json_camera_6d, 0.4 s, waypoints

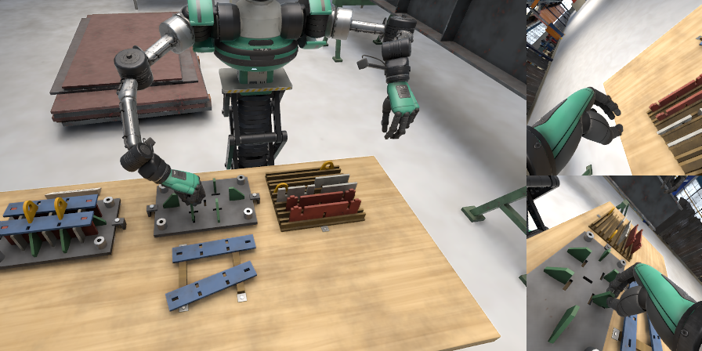R -216 77 942, 2 75 66, 98 -14 14, 3, tips 15 37 124, 23 55 125, 7 56 125, -10 43 56, -22 42 51. L 359 -127 905, -4 73 68, -20 -68 71, 15, tips 15 -32 124, 23 -62 125, 6 -62 125, -10 -40 66, -22 -39 60. Base. Camera 794, 4 -73 -68
{"right": {"position": [-0.216, 0.077, 0.942], "rotation": [-0.195, -0.643, 0.741, 0.981, -0.140, 0.136], "gripper": 0.003, "thumb": [0.015, 0.037, 0.124], "index": [0.023, 0.055, 0.125], "middle": [0.007, 0.056, 0.125], "ring": [-0.010, 0.043, 0.056], "little": [-0.022, 0.042, 0.051]}, "left": {"position": [0.359, -0.127, 0.905], "rotation": [-0.979, 0.109, -0.171, -0.199, -0.677, 0.708], "gripper": 0.015, "thumb": [0.015, -0.032, 0.124], "index": [0.023, -0.062, 0.125], "middle": [0.006, -0.062, 0.125], "ring": [-0.010, -0.040, 0.066], "little": [-0.022, -0.039, 0.060]}, "base": [0.000, 0.000, 0.000]}

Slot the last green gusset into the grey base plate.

{"right": {"position": [-0.217, 0.078, 0.942], "rotation": [-0.149, -0.515, 0.844, 0.986, -0.147, 0.084], "gripper": 0.000, "thumb": [0.015, 0.051, 0.119], "index": [0.022, 0.048, 0.123], "middle": [0.006, 0.048, 0.122], "ring": [-0.010, 0.043, 0.056], "little": [-0.021, 0.042, 0.051]}, "left": {"position": [0.359, -0.127, 0.905], "rotation": [-0.979, 0.110, -0.171, -0.199, -0.677, 0.709], "gripper": 0.016, "thumb": [0.015, -0.032, 0.124], "index": [0.023, -0.061, 0.125], "middle": [0.006, -0.062, 0.125], "ring": [-0.010, -0.040, 0.066], "little": [-0.021, -0.039, 0.060]}, "base": [0.000, 0.000, 0.000]}
